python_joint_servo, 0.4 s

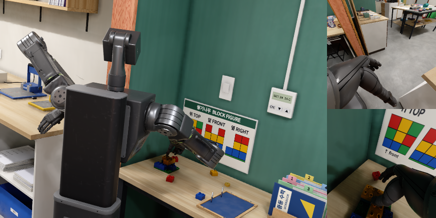R joints 48 31 -62 91 23 -65 87, 614 -106 69, 15 35 -92, 92 -40 0, 47, tips 13 9 104, 20 68 105, 6 69 105, -8 34 51, -18 34 47. L joints -24 130 -4 144 -99 81 51, 290 416 196, 42 40 -82, 85 -48 21, 81, tips 13 10 103, 18 -89 104, 3 -89 105, -11 -90 102, -24 -88 86. Torso joints 704. Base. Camera -1241 -542 790, 93 26 -25, 29 -95 12
right.servo_j([0.844, 0.547, -1.086, 1.583, 0.399, -1.127, 1.525])
right.gripper.move(0.047)
right.move_thumb(0.013, 0.009, 0.104)
right.move_index(0.020, 0.068, 0.105)
right.move_middle(0.006, 0.069, 0.105)
right.move_ring(-0.008, 0.034, 0.051)
right.move_little(-0.018, 0.034, 0.047)
left.servo_j([-0.412, 2.268, -0.075, 2.515, -1.732, 1.409, 0.893])
left.gripper.move(0.081)
left.move_thumb(0.013, 0.010, 0.103)
left.move_index(0.018, -0.089, 0.104)
left.move_middle(0.003, -0.089, 0.105)
left.move_ring(-0.011, -0.090, 0.102)
left.move_little(-0.024, -0.088, 0.086)
torso.move(0.704)
base.move(0.000, 0.000, 0.000)

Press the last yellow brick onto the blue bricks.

right.servo_j([0.802, 0.707, -1.000, 1.604, 0.387, -1.182, 1.662])
right.move_thumb(0.012, 0.009, 0.104)
right.move_index(0.020, 0.069, 0.105)
right.move_middle(0.005, 0.069, 0.105)
right.move_ring(-0.008, 0.034, 0.054)
right.move_little(-0.018, 0.033, 0.050)
left.servo_j([-0.414, 2.268, -0.075, 2.514, -1.733, 1.408, 0.894])
